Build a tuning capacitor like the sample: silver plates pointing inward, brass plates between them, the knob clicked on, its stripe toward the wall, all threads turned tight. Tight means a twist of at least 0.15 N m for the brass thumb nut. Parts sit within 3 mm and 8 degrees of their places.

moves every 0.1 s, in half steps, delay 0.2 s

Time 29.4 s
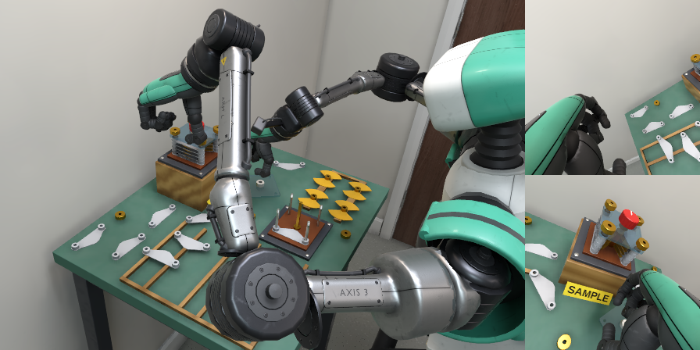C535 R511653477497600494425502566015t518526607i517568608m506544574r490540566l479539559e597609522 L472605419497600500592503462025t516483607i517429607m506457575r490460566l479461560e506605340

R573492569504446500500 L507588564501492502500t500503500i500502500m500500499r500499500l501500500
R574494571504448500500 L505590560501492502500t500500499
R574498571504448500500 L504592556499492503500t500498499i500501500m500500501
R574502573504450500500 L503594554499492503500t501487496i502511495m500500498r500500498l500500498e495528538
R574504571504452500500 L504596552501492502500t500499500i500499500m500500501r500501500l499500500e497528537
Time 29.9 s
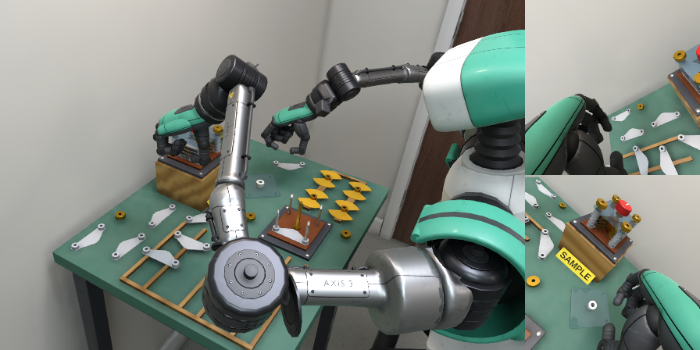C535 R530652494500600497403500523015t518526607i517568608m506544574r490540566l479539559e632612529 L472629437495600498595505470018t517478606i517433607m506457573r490459566l479461559e503613351

R567506565504458500500 L503596548501494504500t500501501r500500501l500500501
R557508555504466500500 L504596545499494503500t500504502l500500501
R540508538502476499500 L503586537499494503500
R524508523502486499500 L503574531501496502500
R511502511 L501554521
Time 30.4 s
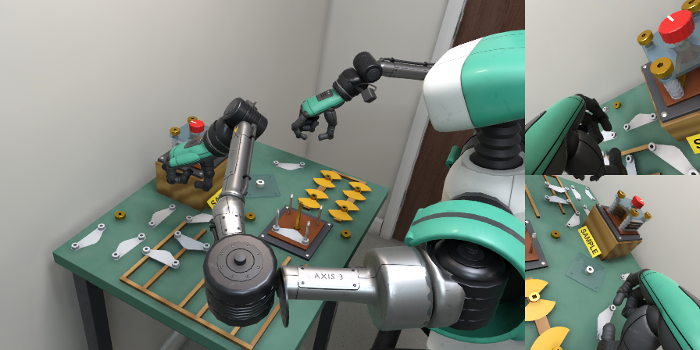C535 R548653511500600500401500484015t518526607i517568608m506544574r490540566l479539559e654614525 L473656451493600497597506476015t517474606i517432607m506457574r490460566l479461560e503622361

L500534513500498500500
L500514506
L500504500
R500500500
hold
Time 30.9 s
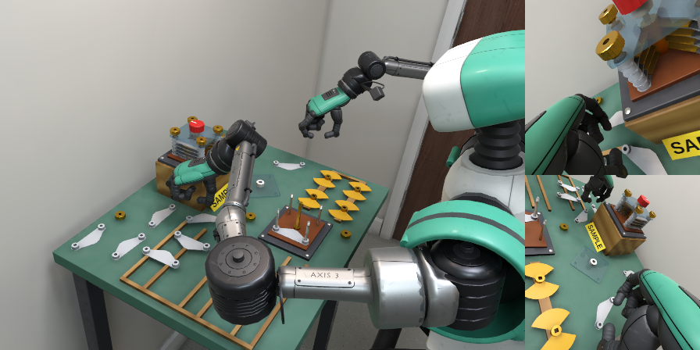C535 R549654513500600500402500482015t518526607i517568608m506544574r490540566l479539559e656614524 L473664454492600497597507478015t517474606i517432607m506457574r490460566l479461560e504626364

hold
hold
R502500499
R501502497
hold
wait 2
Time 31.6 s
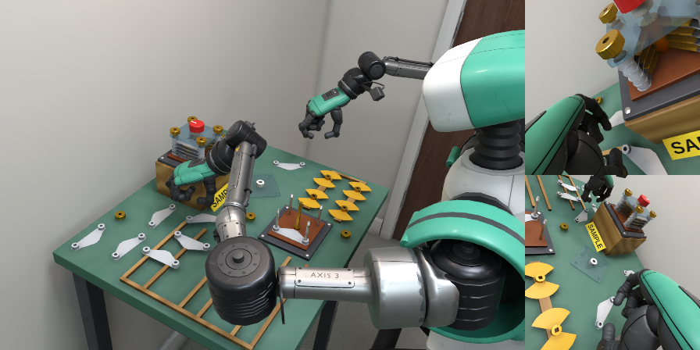C535 R549654512500600500402500482015t518526607i517568608m506544574r490540566l479539559e656614524 L473664454492600497597507478015t517474606i517432607m506457574r490460566l479461560e504626364

L499506498e499496496
L499514496502500499500e500500494
R500498500 L497524493e500508489
L497532493502498499500e502514489
L498534494502498499500
L499528496
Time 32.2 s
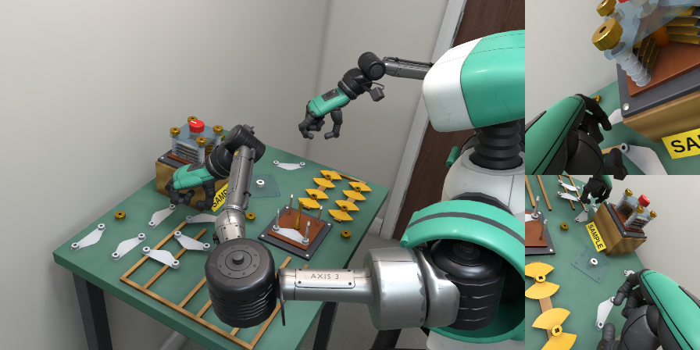C535 R549654512500600500402500482015t518526607i517568608m506544574r490540566l479539559e656614525 L473668453493600498597507478015t517474606i517432607m506457574r490460566l479461560e504627362

L501524497
L501522497
L500516500
L500512500
L500506500
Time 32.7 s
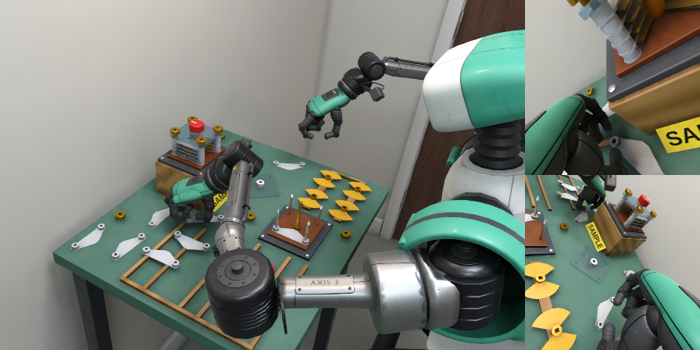C535 R549654512500600500402500482015t518526607i517568608m506544574r490540566l479539559e656614525 L472675452493600498597507479015t517474606i517432607m506457574r490460566l479461560e504630362

L500502500
hold
Lt500495500i500504500
hold
Li500504500
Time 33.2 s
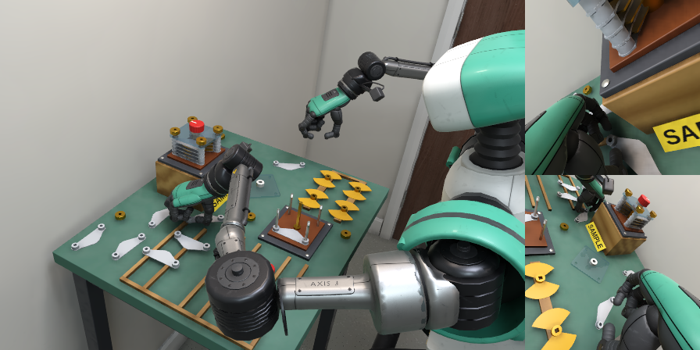C535 R549654512500600500402500482015t518526607i517568608m506544574r490540566l479539559e656614525 L472677452493600498597507479012t517472606i517434607m506457574r490460566l479461560e504630362

Li500505500
Lt500499500
Lt500498500i500505500
Lt500497500i500505500
Lt500497500i500505500
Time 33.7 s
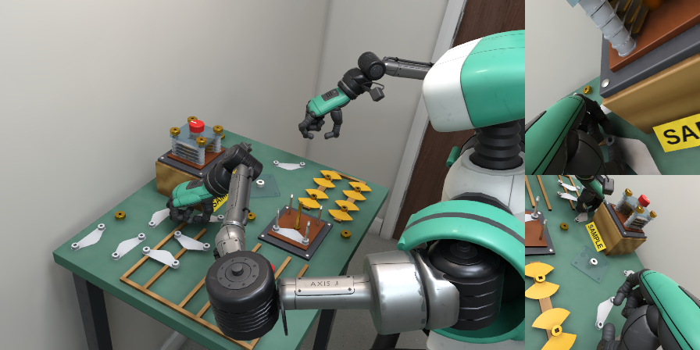C535 R549654512500600500402500482015t518526607i517568608m506544574r490540566l479539559e656614524 L472677452493600498597507479004t517468606i518440608m506457574r490460566l479461560e504630362

Lt500499500i500501500
Lt501499499i501502499m500500499r500500499
Lt501497497i501504497m500500497r500500497l500500497
Ll501500497
L500496500t500496498i500505498m500500497r500500497
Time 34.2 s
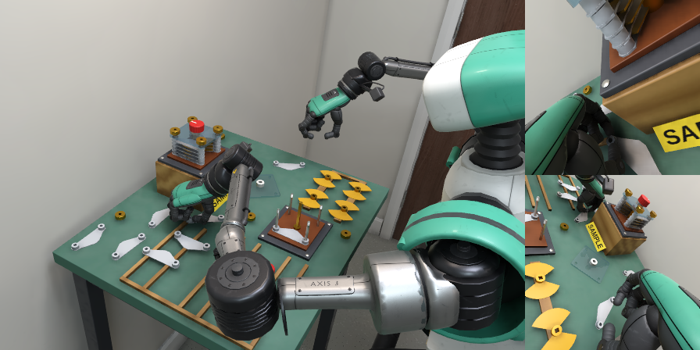C535 R549654512500600500402500482015t518526607i517568608m506544574r490540566l479539559e656614524 L472677452493600498597507479002t518467606i519442608m506457573r490460565l478461559e504630362

L500488500m500500497r500500497l501499498
L500478500i501505498m500500497l501500498
L500470500m500500497r500500497l500500498
L500468500m500500497r500500497l500500498
L500474500
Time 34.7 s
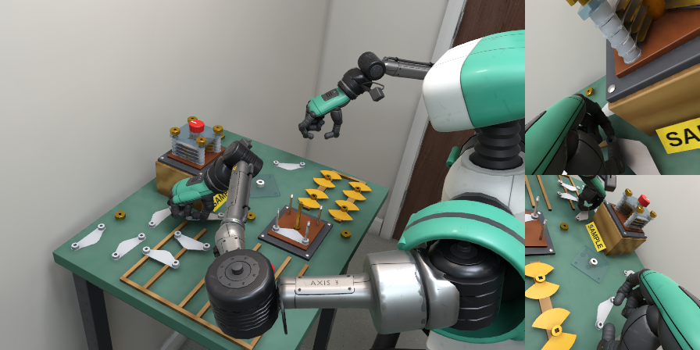C535 R549654512500600500402500482015t518526607i517568608m506544574r490540566l479539559e656614524 L472672452493600498597507479002t518466606i519442608m506457568r490460560l479460555e504629362

L502484499m500500497r500499497l500499498
hold
hold
Lm500499498r499499499l500499499
hold
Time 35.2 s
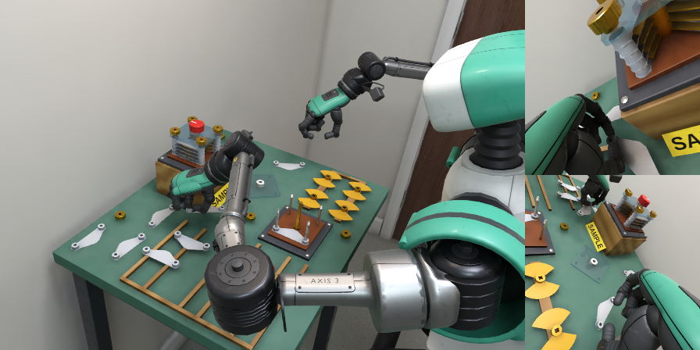C535 R549654512500600500402500482015t518526607i517568608m506544574r490540566l479539559e656614524 L472669452493600498597507479002t518466606i519442608m506456564r490458557l478459552e504628362

L502494499500504500500
L508484499502512499500m500499499r500499499l500500499
L517470500502528499500e497482475
L527456498502544499500e498476460
L533448498501556497500e499478451
L538450499501562497500e501484452
L540452500501564497500e503486456
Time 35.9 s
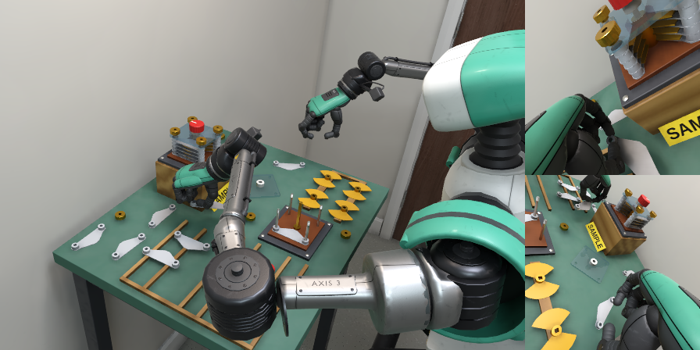C535 R549654513500600500402500482015t518526607i517568608m506544574r490540566l479539559e656614524 L477662452493600501590507456003t518466606i519442608m506455563r490457556l478459551e504624354

L540456500501566497500e503488463
L539462500500566496500e503492469
L539466500500566496500e503494480
L539466500500566496500
L540472500500566496500
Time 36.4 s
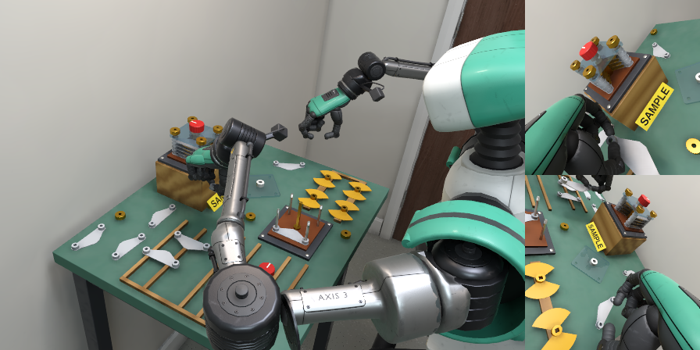C535 R549654512500600500402500482015t518526607i517568608m506544574r490540566l479539559e656614524 L487651452497600504550505413003t518466606i519442608m506455563r490457556l478459551e504621346

L540476500500566496500
L540480500499566496500
L539480500499566496500
L539482500499566498500
L541486502499566498500
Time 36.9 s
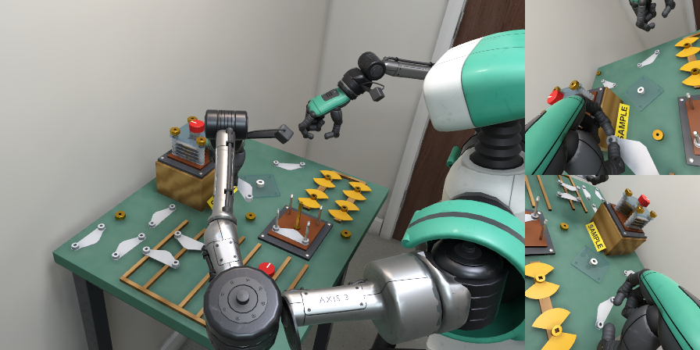C535 R549654512500600500402500482015t518526607i517568608m506544574r490540566l479539559e656614524 L498644452502600504492504400003t518466606i519442608m506455563r490457556l478459551e504622349

L541488502497566499500e496498546
L541490502497566499500e497496550
L541492502497564499500e500496556
L541494502497564499500e503498559
L543496501497566499500e504496562
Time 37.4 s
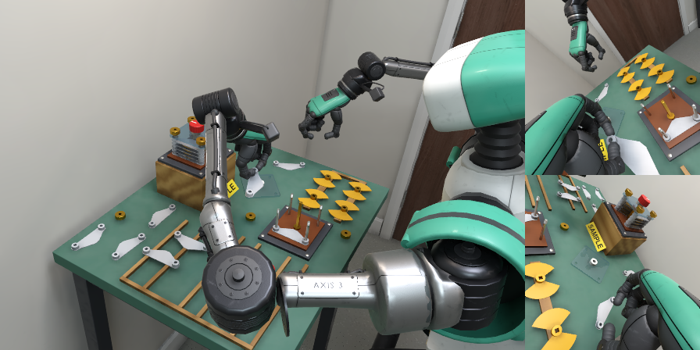C535 R549654512500600500402500482015t518526607i517568608m506544574r490540566l479539559e656614524 L509641453505600501437503423003t518466606i519442608m506455563r490457556l478459551e503622361

L543500501497566499500
L543502501496564500500
L543504501496564501500
L545506500498566501500e513482557
L545510500498566501500e512462549
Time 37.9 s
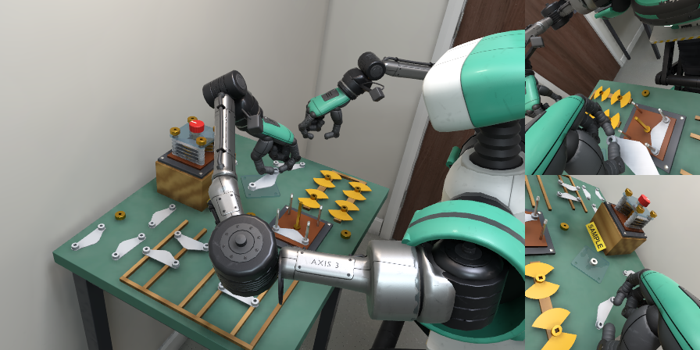C535 R549654513500600500402500482015t518526607i517568608m506544574r490540566l479539559e656614525 L521641453503600495403502477003t518466606i519442608m506455563r490457556l478459551e505622377

L545512500496566501500e514450544
L545518500496564501500e517448545
L546522502498564501500t500497499i501506497e521450544
L545526500499564503500e524452542
L547530500499564503500e527460543
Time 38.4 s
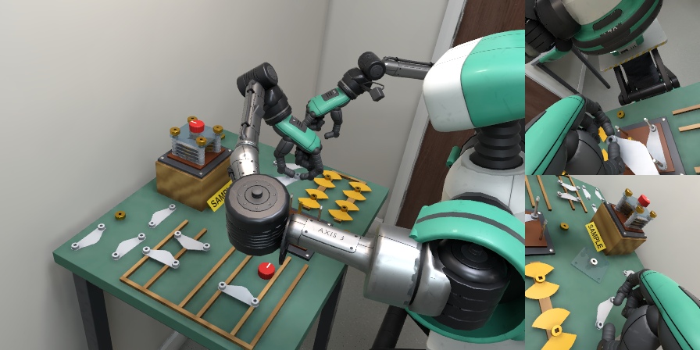C535 R549654513500600500402500482015t518526607i517568608m506544574r490540566l479539559e656614525 L532645453499600492405501531003t518466606i519442608m506455563r490457556l478459551e509610389

L547534500501562502500e527466539
L540538500500554500500e524484536
L530532500500542500500e519494529
L521526499500528500500e512502521
L513512500501516502500e509496512
